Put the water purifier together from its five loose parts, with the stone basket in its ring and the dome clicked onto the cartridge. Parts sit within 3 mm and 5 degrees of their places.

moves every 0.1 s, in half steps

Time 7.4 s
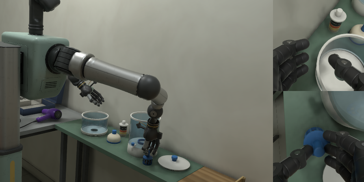C513 R531659607497598517557488581015t500484644i523515646m500516646r477515646e515559531 L453634723575564482477500403029t500524645i523477646m500477646r477477646e325574720

R497500499t500509497i500496499m500495499r500496499
Ri500496499m500495499r500496499
Ri500497499m500494498r500497499
Rm500492498
Ri500498500r500498500
R497496499t500506498
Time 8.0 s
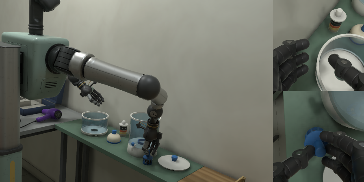C513 R531659607497598517557488581012t500486643i523511645m500516647r477511645e515559531 L453634723575564482477500403029t500524645i523477646m500477646r477477646e325574720

R497490499
R499482498t500507498i500499500m500491498r500499500
R500464500m500490497
R498452501i500499500r500499500
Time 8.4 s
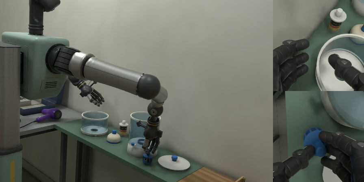C513 R531656607497598517557488581012t500487644i523509645m500517647r477509645e515558530 L453634723575564482477500403029t500524645i523477646m500477646r477477646e325574720

R497452499i500499500r500499500
R497462499m500489497
R500478500i500499500r500499500
hold
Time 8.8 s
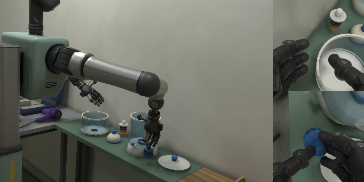C513 R531648607497598517557487581012t500487644i523509645m500516648r477509645e515556528 L452634723575564482477500403029t500524645i523477646m500477646r477477646e325574720

hold
R497498499
R499494498
R507478501500502500500t500508498i500499500m500488496r500499500
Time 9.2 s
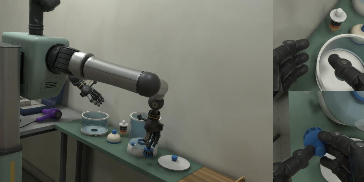C513 R531648607497598517557488581012t500487644i523508645m500516648r477508645e515556528 L453634723575564482477500403029t500524645i523477646m500477646r477477646e325574720

R518458507501506502500
R533434512501510502500
R543416514501514502500
R547406517501516502500e510472524
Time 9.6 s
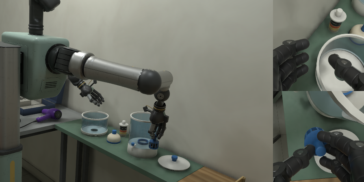C513 R538635610497598518563488577012t500487645i523507645m500516648r477507645e516553530 L453634723575564482477500403029t500524645i523477646m500477646r477477646e325574720

R547402519501516502500t500507497m500489496e514458531
R546400521503518501500t500506497m500490496e513450536 Le504502500
R542398525503518501500t500505498i500501500r500501500e512444538 Le504504500
R530398533500518500500e510432542
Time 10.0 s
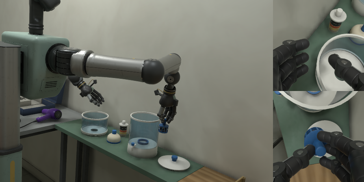C513 R548614615498598521573488568012t500487645i523507645m500516648r477507645e518542536 L453634723575564482477500403029t500524645i523477646m500477646r477477646e325574720

R514402542502518499500m500489496e506426548
R481420556503516497500t500506498e501432543
R446446565501512493500t500507497i500499500m500488496r500499500e498442536
R421476565500508491500e498454536
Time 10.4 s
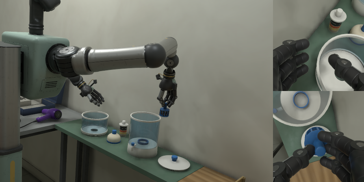C513 R545598627502598522580486559012t500486645i523508645m500516648r477508645e518528544 L453634723575564482477500403029t500524645i523477646m500477646r477477646e325574720

R412500563501504493500e502476539
R416524557500502496500e506494543
R427542547500502496500e507504547
R450562531e509518535
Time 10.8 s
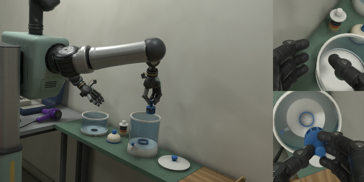C513 R528603639507598521581482557012t500487645i523507645m500516648r477507645e519525552 L452634723575564482477500403029t500524645i523477646m500477646r477477646e325574720

R474576516t500506498m500489496e509530525
R491586504502500499500i500501500r500501500e508536514
R497588499e508536508
R498586496t500506498e507536510
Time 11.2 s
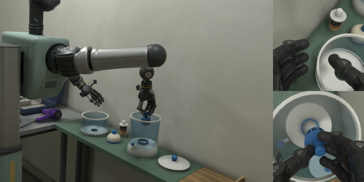C513 R525621642508597521581481556012t500486645i523508645m500516648r477508645e521532556 L453634723575564482477500403029t500524645i523477646m500477646r477477646e325574720

R498582496e506536513
R497570499e504530514
R497556499
R498538501
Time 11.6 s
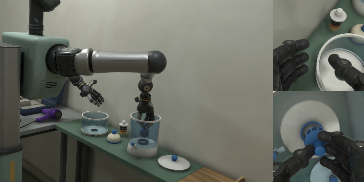C513 R524637641508597521581482556012t500486645i523508645m500516648r477508645e522539559 L452634723575564482477500403029t500524645i523477646m500477646r477477646e325574720

R499526498
R498512496
hold
R497498499
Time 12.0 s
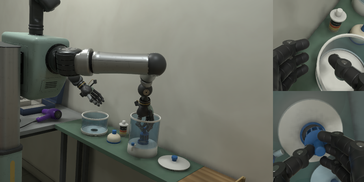C513 R525641641508597521581481556012t500486645i523508645m500516648r477508645e522540559 L452634723575564482477500403029t500524645i523477646m500477646r477477646e325574720

hold
hold
R499498498500500504500
R499500498497500508500
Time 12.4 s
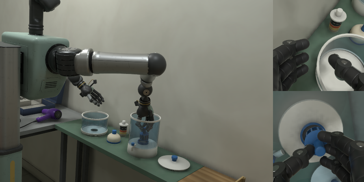C513 R524641641506597521581482556012t500486645i523508645m500516648r477508645e522541559 L452634723575564482477500403029t500524645i523477646m500477646r477477646e325574720

R500500500495500509500
R498500501495500509500
R497502499497500508500
R497504499498500505500
